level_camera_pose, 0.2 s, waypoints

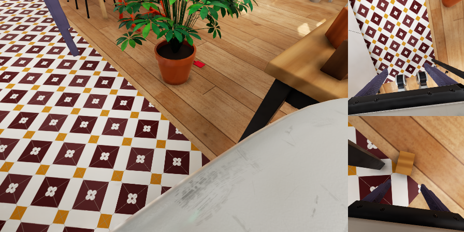R 360 894 197, 5 98 18, 96 1 -28, 104. L -231 156 232, 0 100 0, 83 0 56, 128. Base. Head -34 52. Camera 969, 0 79 62, 100 0 0
R590723299505598518596501472104 L442539308500600500583500556128 B500500500 E500500

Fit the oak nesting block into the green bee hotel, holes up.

R591724301506598519596500472104
